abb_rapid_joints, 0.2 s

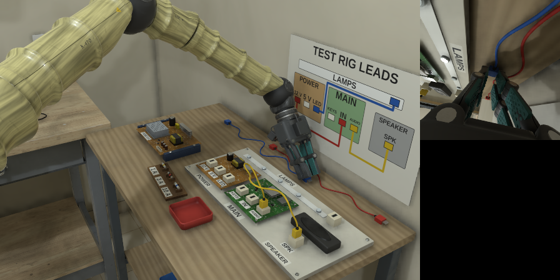R joints 106 -2 -39 70 2 -58 111, 781 -609 32, -40 -50 -77, 78 -63 1, 17. Torso joints 670. Base. Camera -207 -727 645, 82 33 -47, 37 -93 -1
MoveAbsJ [106.4,-2.4,-39.3,70.4,1.7,-57.9,111.2], vmax, fine, tool0;
g_MoveTo 16.9;
Set_torso [669.9];
Set_base [0.0,0.0,0.0];

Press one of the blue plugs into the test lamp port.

MoveAbsJ [108.0,-3.1,-39.5,72.2,1.6,-57.7,110.8], vmax, fine, tool0;
g_MoveTo 0.0;
Set_base [-0.1,0.0,0.0];
